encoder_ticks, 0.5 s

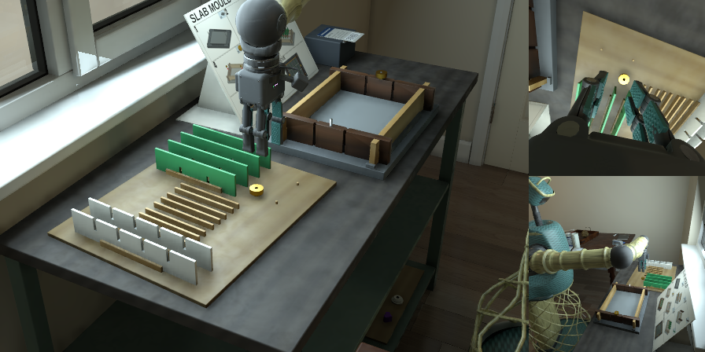R joints 98 15 78 92 98 80 95, 723 131 124, -1 -1 -100, 32 95 -1, 41. Torso joints 590. Camera 451 1269 754, 20 -83 -52, -97 -23 0
3160,2215,2932,3100,3159,2960,3126,41,590

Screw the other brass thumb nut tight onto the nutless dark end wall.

3145,2191,2926,3071,3147,2943,3114,41,590
